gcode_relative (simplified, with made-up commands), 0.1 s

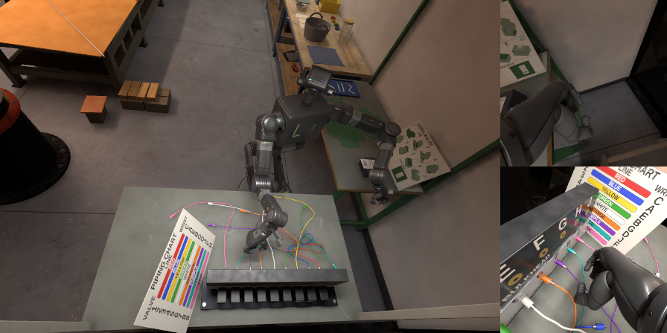R 555 -464 972, 36 8 -93, -16 -98 -15, 14, tips 17 26 106, 17 68 108, 7 44 74, -9 40 66, -21 39 59. L 545 305 963, 31 -20 -93, -25 -96 12, 14, tips 17 -27 106, 17 -68 108, 6 -44 74, -10 -41 66, -21 -39 60. Base. Camera 740 -747 2057, -48 33 -81, 37 92 15

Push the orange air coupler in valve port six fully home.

T1 G91 G1 X9.1 Y6.6 Z-1.4 A1.0 B-0.5 C-3.1 S14.7
T2 G91 G1 X0.6 Y0.4 Z-0.5 A0.0 B0.0 C0.0 S14.5
